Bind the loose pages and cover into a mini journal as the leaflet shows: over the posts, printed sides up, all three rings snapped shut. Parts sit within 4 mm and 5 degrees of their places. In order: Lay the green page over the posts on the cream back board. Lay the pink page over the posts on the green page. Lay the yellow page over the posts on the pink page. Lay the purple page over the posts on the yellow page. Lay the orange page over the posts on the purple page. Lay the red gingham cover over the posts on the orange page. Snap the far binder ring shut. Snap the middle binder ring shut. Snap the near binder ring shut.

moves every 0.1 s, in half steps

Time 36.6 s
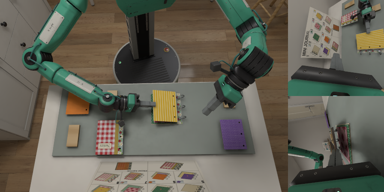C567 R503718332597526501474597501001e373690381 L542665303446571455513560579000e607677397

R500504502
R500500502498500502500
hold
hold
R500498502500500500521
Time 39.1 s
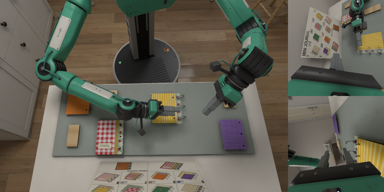C567 R525706318596526501474596501047e394686363 L542665303446571455513560579000e607677397

R596498455498502500500
R596500455
R596500455
R596502455500502502505
R595510456
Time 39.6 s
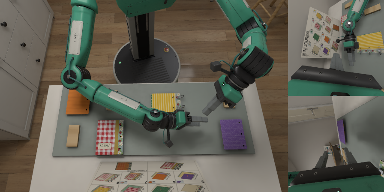C567 R554706305596527500473596501054e422687354 L542665303446571455513560579000e607677397

R591518458498502500500
R572524467498502500500
R549524479
R523514489
R506504497
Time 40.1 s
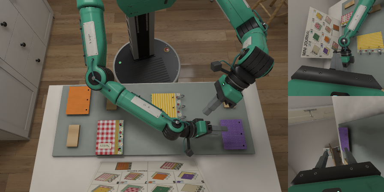C567 R571712297596527500473596500055e444689354 L543665303445571455513560579000e607677397

hold
hold
hold
hold
hold
R497498505
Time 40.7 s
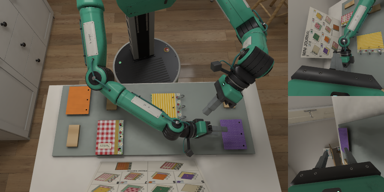C567 R571712297596527499473596500055e445689354 L542665303445571455513560579000e607677397

hold
hold
hold
R506512501
R512526500
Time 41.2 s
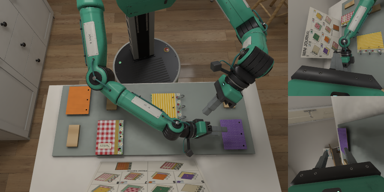C567 R572714297596527499473596500055e445690354 L542665303445571455513560579000e607677397

R520532501500502500500
R522530501
R523522503498502500500
R518514501
R520506501
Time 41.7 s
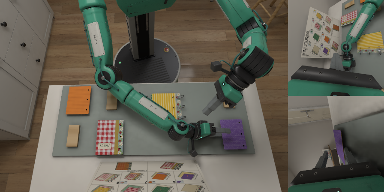C567 R578721297596527498473596500055e453693357 L542665303445571455513560579000e607677397

R522502501
R519496503
R510496502
R504498501
hold
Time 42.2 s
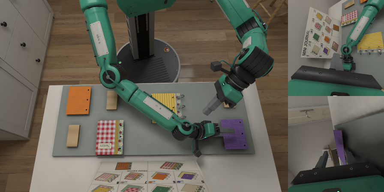C567 R582721297596527498473596500055e458692358 L542665303445571455513560579000e607677397

hold
R498496502500500500460
R498496502500500500460
R498496502500500500460
R498498502500500500466
hold
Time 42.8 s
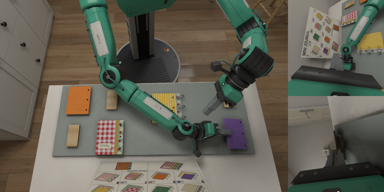C567 R582721297596527498473596500002e458692358 L542665303445571455513560579000e607677397

hold
hold
hold
R499480504
R493464505
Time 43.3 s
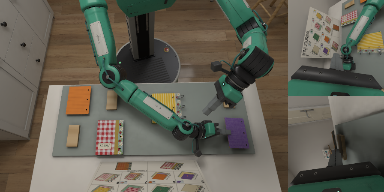C567 R582719297596527498473596500001e458692358 L543665303445571455513560579000e607677397

R466454515
R438454531
R417458541
R410464548
R404474549500500498500
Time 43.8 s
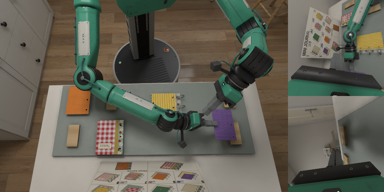C567 R563709306596527497473596500001e433687353 L542665303445571455513560579000e607677397

R402484551
R402494551
R402496551
R402498551
R404498551502498498500
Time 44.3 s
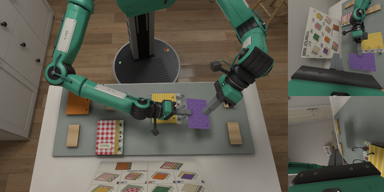C567 R537708318596527497473596501001e403685359 L542665303445571455513560579000e607677397

R402500551
R402504549
R404510549
R412518547500500498500
R429524539
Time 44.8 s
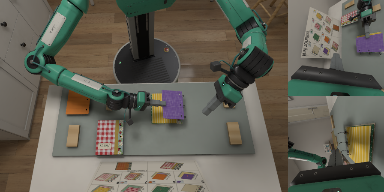C567 R511711330597526497474597501001e378686373 L542665303445571455513560579000e607677397

R450524528
R476514514
hold
hold
R500498502
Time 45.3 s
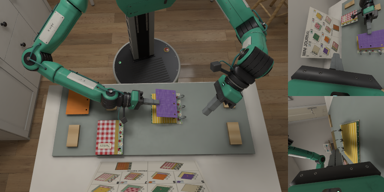C567 R507714332597526497474597501001e373688379 L542665303445571455513560579000e607677397

R500498502
R502502500
R503506495
R505508495
R503508495
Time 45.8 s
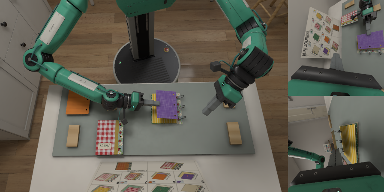C567 R507715331597526497475597501001e374689379 L542665303446571455513560579000e607677397

R502508500
R502508502
R502506502
R500506502
R501508504498500502500
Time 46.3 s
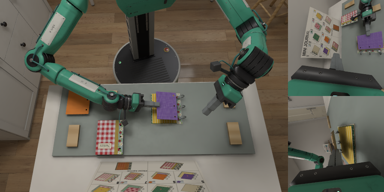C567 R507718331597526497474597501001e375690379 L542665303446571455513560579000e607677397

R503508504499500504500
R502506502
R500504502501500504500
R500502502
hold
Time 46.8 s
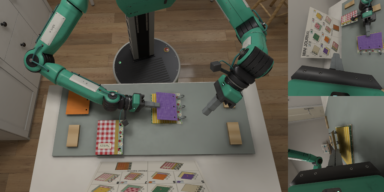C567 R507719331596529497471596501001e375689378 L542665303446571455513560579000e607677397

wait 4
R502498502
hold
hold
hold
R500498502500500500521
hold
hold
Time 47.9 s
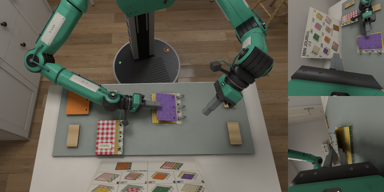C567 R507719331596529497471596501021e375689378 L542665303446571455513560579000e607677397

hold
R503498504500500500505
R507498503
R506498501500500500505
R504498501
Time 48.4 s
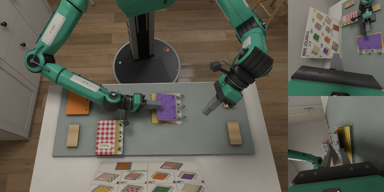C567 R508720331596528498472596501031e376689378 L542665303446571455513560579000e607677397

R496496503
R484496502
R472490504
R468482505
R454480507500500498503
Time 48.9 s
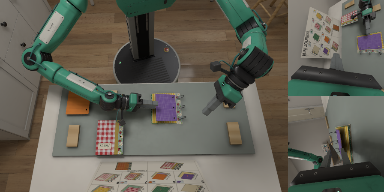C567 R503718331596529497471596501031e372688380 L542665303445571455513560579000e607677397

R433486512
R410494517
R398494519
R395496518500500500504e444462559
R391496518e448452556
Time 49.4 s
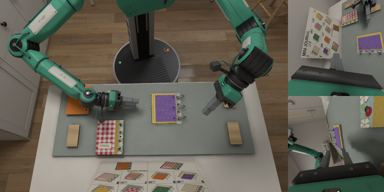C567 R479716334596528497472596501038e357680394 L542665303445571455513560579000e607677397

R391494518500500498503
R391494518
R391496518
R393496518
R391496518500498500505
